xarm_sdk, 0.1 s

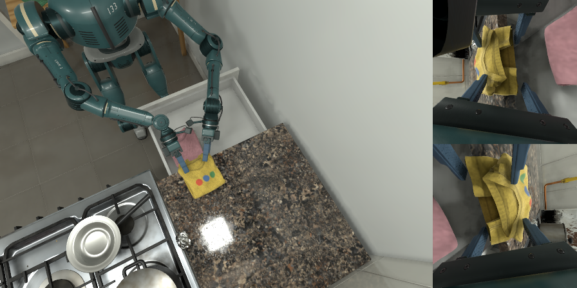R 703 65 144, 87 6 -49, 49 3 87, 74. L 695 166 141, 73 -48 -49, -41 28 -87, 73. Base. Camera 984 56 1124, -31 17 -94, 44 90 2
right.set_servo_cartesian([702.6, 64.8, 144.3, 119.6, -0.1, 93.8])
right.set_gripper_position(575)
left.set_servo_cartesian([694.8, 166.2, 140.6, -119.6, 0.2, -123.5])
left.set_gripper_position(562)
base.move(0.0, 0.0, 0.0)

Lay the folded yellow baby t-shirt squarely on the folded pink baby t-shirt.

right.set_servo_cartesian([702.5, 64.6, 142.9, 119.5, -0.1, 93.7])
right.set_gripper_position(544)
left.set_servo_cartesian([695.0, 167.1, 139.4, -119.6, 0.2, -123.5])
left.set_gripper_position(541)
base.move(-0.2, 0.0, 0.0)
